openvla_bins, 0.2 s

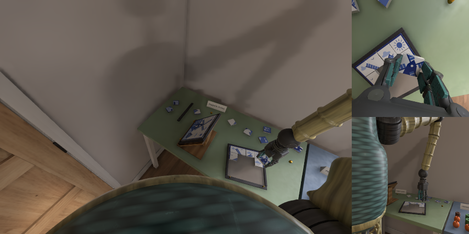R 505 240 821, 2 63 77, 40 71 -59, 49. Camera 883, 0 -64 -77

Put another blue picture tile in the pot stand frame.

106 123 133 126 90 83 99
